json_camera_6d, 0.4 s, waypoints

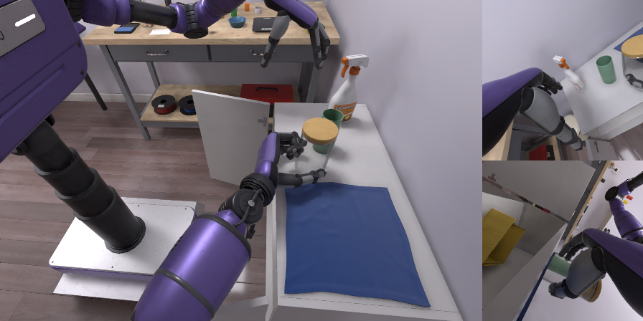R 219 -4 759, 93 -12 36, -33 -70 63, 97, tips 27 20 218, 42 143 220, 11 143 219, -17 70 116, -37 68 104. L 189 -368 866, 3 66 75, -100 -4 8, 168, tips 26 19 216, 37 -182 218, 7 -183 219, -22 -184 213, -49 -181 180. Camera 1427, -4 -66 -75
{"right": {"position": [0.219, -0.004, 0.759], "rotation": [-0.178, 0.704, 0.688, -0.331, -0.701, 0.632], "gripper": 0.097, "thumb": [0.027, 0.020, 0.218], "index": [0.042, 0.143, 0.220], "middle": [0.011, 0.143, 0.219], "ring": [-0.017, 0.070, 0.116], "little": [-0.037, 0.068, 0.104]}, "left": {"position": [0.189, -0.368, 0.866], "rotation": [-0.084, 0.754, -0.652, -0.996, -0.041, 0.081], "gripper": 0.168, "thumb": [0.026, 0.019, 0.216], "index": [0.037, -0.182, 0.218], "middle": [0.007, -0.183, 0.219], "ring": [-0.022, -0.184, 0.213], "little": [-0.049, -0.181, 0.180]}}

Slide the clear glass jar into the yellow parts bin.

{"right": {"position": [0.219, -0.005, 0.760], "rotation": [-0.178, 0.704, 0.688, -0.332, -0.701, 0.631], "gripper": 0.077, "thumb": [0.028, 0.047, 0.215], "index": [0.040, 0.128, 0.218], "middle": [0.011, 0.128, 0.217], "ring": [-0.017, 0.071, 0.108], "little": [-0.036, 0.070, 0.098]}, "left": {"position": [0.189, -0.368, 0.866], "rotation": [-0.083, 0.753, -0.652, -0.996, -0.040, 0.081], "gripper": 0.168, "thumb": [0.026, 0.019, 0.216], "index": [0.037, -0.182, 0.218], "middle": [0.007, -0.183, 0.219], "ring": [-0.022, -0.184, 0.213], "little": [-0.049, -0.181, 0.180]}}
